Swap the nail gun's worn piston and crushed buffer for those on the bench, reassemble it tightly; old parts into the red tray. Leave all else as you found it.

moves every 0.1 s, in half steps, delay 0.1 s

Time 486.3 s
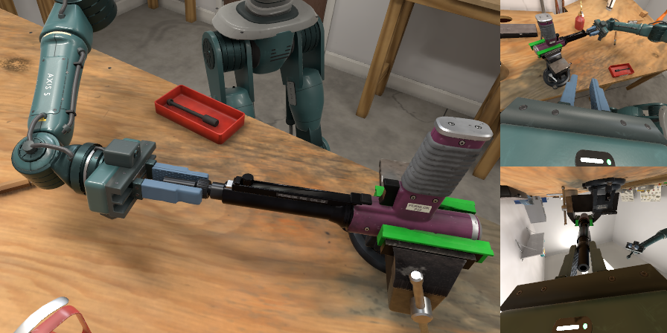C545 R495596335598498483517500598023e437571415 L589551391428553455447500585025e640560478

R501496498592500482500
R501498498590500481500
R501498496590500481500
R501498496592500482500
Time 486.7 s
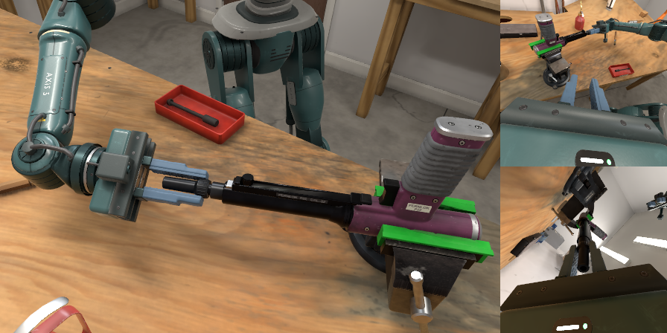C545 R495595335599498483512437577023e438570414 L589551391428553455447500585025e640560478

R501498498592500482500
R501498498590500481500
R501498498562502488500
R501498498525502494500
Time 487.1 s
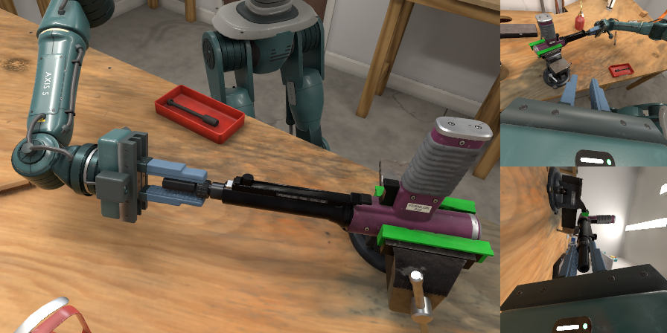C545 R495595335598498483502404528023e437569414 L589551391428553455447500585025e640560478

hold
hold
R500500500500500500500
hold
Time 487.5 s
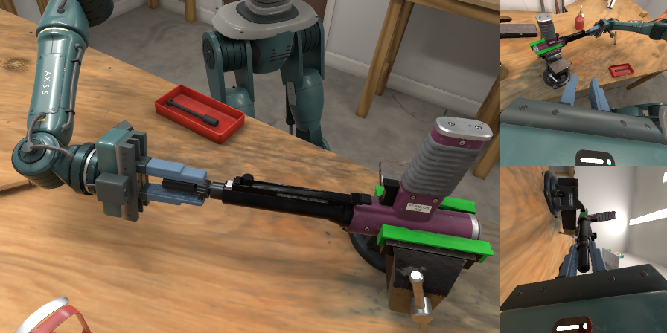C545 R495595334598498483502403525023e437568414 L589551391428553455447500585025e640560478

hold
hold
R500500500500500500511
hold
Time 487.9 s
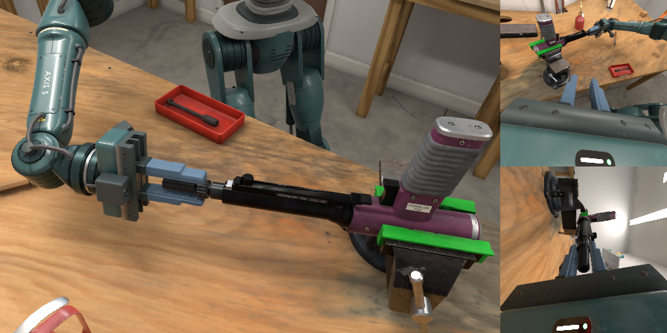C545 R495595334598498483502403525023e437569414 L589551391428553455447500585025e640560478

hold
hold
hold
hold
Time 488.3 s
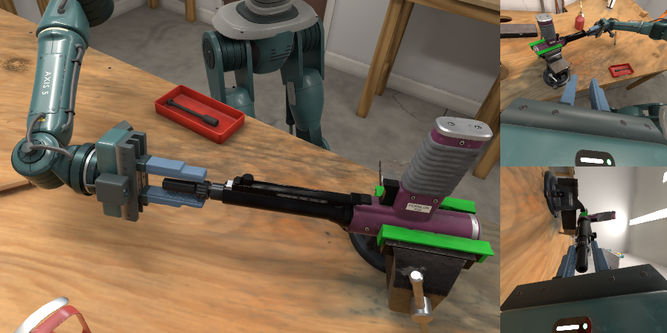C545 R495595334598497483502403525034e437569414 L589551391428553455447500585025e640560478

R500500500489502502500
R500500500450502508500
R501500498414502516500
R501502498397502520500
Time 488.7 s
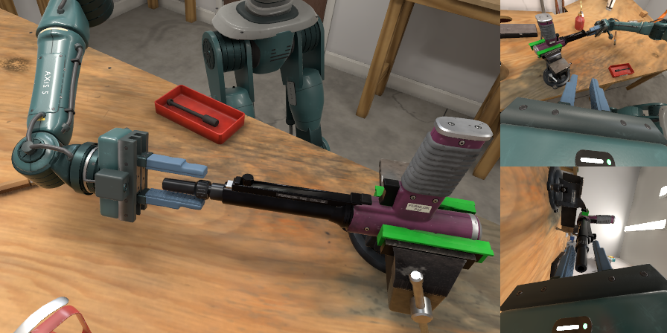C545 R495595334598497482508417556034e437569414 L589551391428553455447500585025e640560478

R500500500395504519500
R500500500393502519500
R500500500393502521500
R500500500394502521500
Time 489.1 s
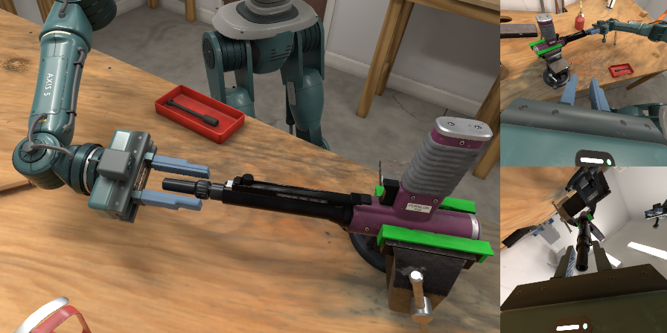C545 R495595334598497482517483597034e438571415 L589551391428553455447500585025e640560478

R500500500395502519500
R500500500393502519500
R500502500395504519500
R500500500395504519500
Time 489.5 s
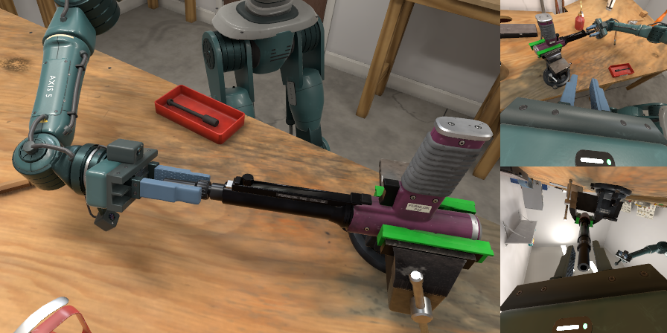C545 R495595334598497482517558580034e438573416 L589551391428553455447500585025e640560478

R502500501394502521500
R500500500393502521500
R500500500393502521500
R500500500395502519500
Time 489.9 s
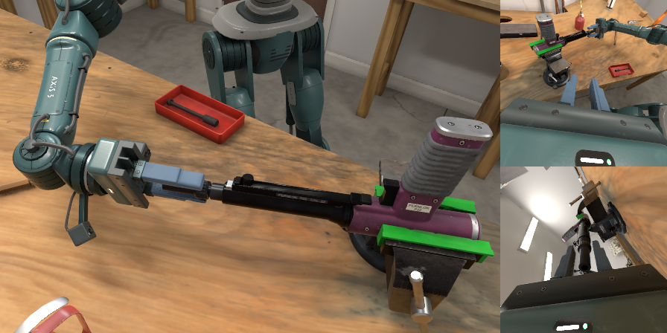C545 R495595334598497482505599514034e439576416 L589551391428553455447500585025e640560478

R500500500395502519500
R500502500393502519500
R500500500393502519500
R500500500395504519500
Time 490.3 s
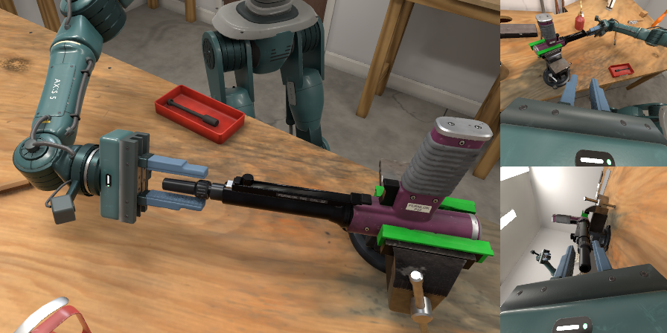C545 R495595334598497482490573433034e440578417 L589551391428553455447500585025e640560478

R502500501395504519500
R502500501395502519500
R500500500393502521500
R500500500393502521500
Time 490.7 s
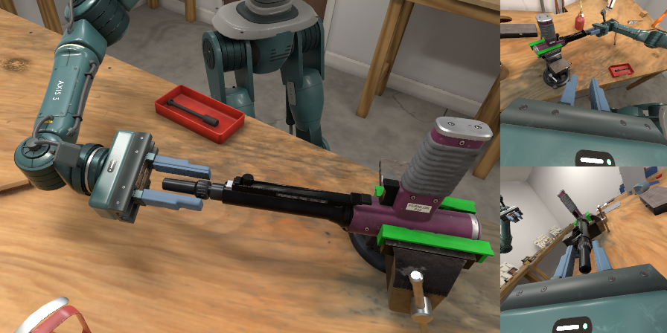C545 R495595334598497482482512402034e441580418 L589551391428553455447500585025e640560478

R502500501395502519500
R500500500395502519500
R500500500404502518500
R500500500441502511500
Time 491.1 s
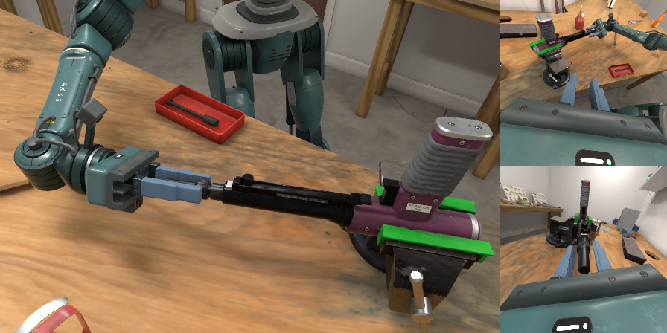C545 R495595334598497482484435425034e442583418 L589551391428553455447500585025e640560478

R500500500480500503500
hold
R500500500500500500467
hold
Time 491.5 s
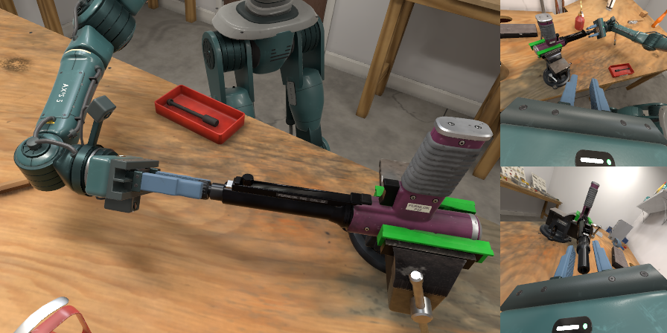C545 R495595334598497482485432428030e443583418 L589551391428553455447500585025e640560478

hold
hold
R500500500511500498500
R500500500550498491500
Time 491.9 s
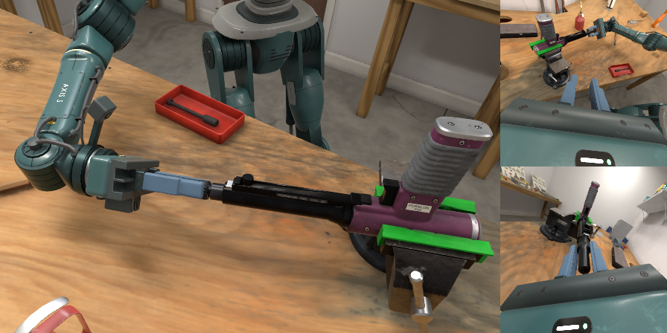C545 R495595334598497482484435426024e443583418 L589551391428553455447500585025e640560478

R500500500589498483500
R500498500607498479500e488484498
R500498500610498478500
R500498500610498478500
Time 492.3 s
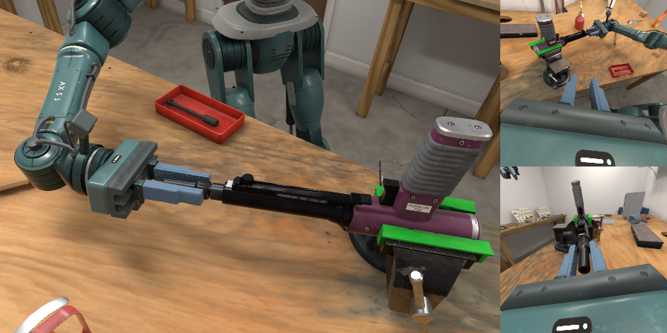C545 R495595334598497482482502402024e441580418 L589551391428553455447500585025e640560478

R500498500610498478500
R500498500609498480500
R500498500609498480500
R500498500610498478500
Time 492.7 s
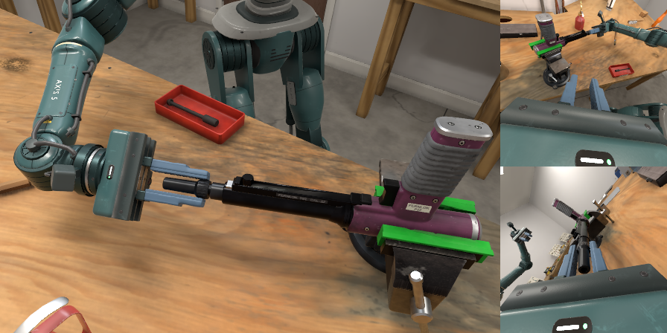C545 R495595334598497482490575435024e440578417 L589551391428553455447500585025e640560478

R500498500612498479500
R500498500610498478500
R500498500609498480500
R500498500610498478500
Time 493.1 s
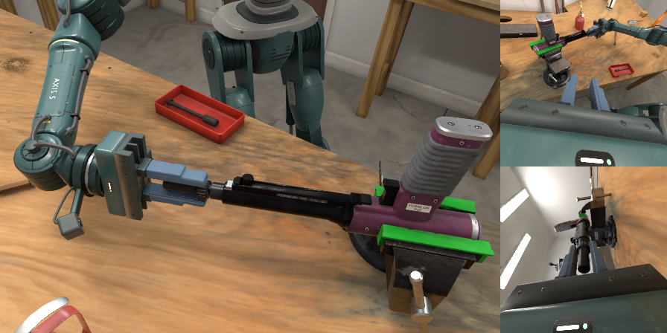C545 R495595334598497482505599511024e439576416 L589551391428553455447500585025e640560478

R500498500610498478500
R498498499610498478500
R498496499610500478500
R498496499610500478500
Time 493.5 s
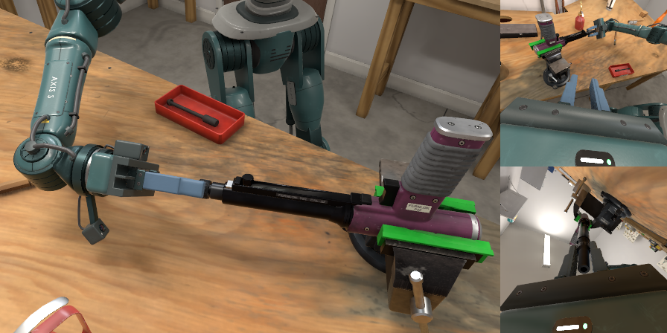C545 R495596334598498482516550585024e438574416 L589551391428553455447500585025e640560478

R498496499610500478500
R498496499610500478500
R499496497610500478500
R499496497610500478500
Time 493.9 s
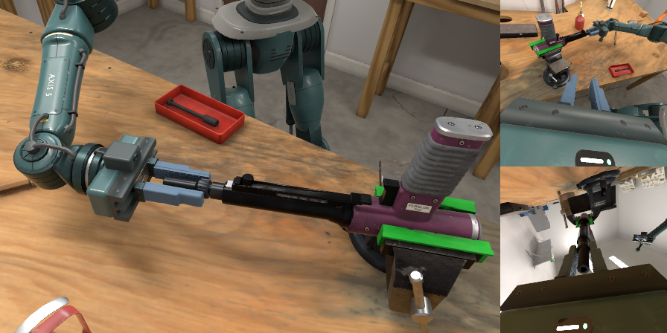C545 R495595334598498483516470594024e438572415 L589551391428553455447500585025e640560478

R499498497610500478500
R499498497610500478500
R498498499610500478500
R498498499610500478500
